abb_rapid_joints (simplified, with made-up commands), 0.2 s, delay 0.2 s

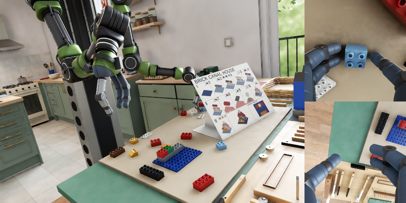R joints 4 21 95 -37 -97 -124, 600 -319 316, 0 0 -100, -33 94 0, 45, tips 0 -32 145, 12 30 146, -12 31 146. L joints 36 -8 83 -21 -39 -148, 369 463 31, 0 0 -100, 55 84 0, 45, tips 0 32 146, 12 -30 146, -12 -30 146. Torso joints 813. Base. Camera 1103 -653 467, -70 66 -25, 71 69 -17
T_ROB_R: MoveAbsJ [3.6,21.4,95.5,-36.7,-96.7,-124.2], v10, fine, tool0;
T_ROB_R: g_MoveTo 45.4;
T_ROB_R: Set_thumb [0.0,-32.0,145.4];
T_ROB_R: Set_index [11.5,30.3,146.1];
T_ROB_R: Set_middle [-11.5,30.8,146.3];
T_ROB_L: MoveAbsJ [36.4,-7.7,82.9,-20.8,-39.0,-147.5], v10, fine, tool0;
T_ROB_L: g_MoveTo 45.4;
T_ROB_L: Set_thumb [0.0,32.4,146.1];
T_ROB_L: Set_index [11.5,-30.2,146.4];
T_ROB_L: Set_middle [-11.5,-30.2,146.4];
Set_torso [812.9];
Set_base [0.0,0.0,0.0];

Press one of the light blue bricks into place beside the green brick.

T_ROB_R: Set_thumb [0.0,-31.7,144.7];
T_ROB_R: Set_middle [-11.5,31.0,146.3];
T_ROB_L: g_MoveTo 27.5;
T_ROB_L: Set_thumb [0.0,21.8,146.0];
T_ROB_L: Set_index [11.5,-21.4,146.7];
T_ROB_L: Set_middle [-11.5,-21.4,146.7];
Set_base [-0.2,-0.1,0.0];
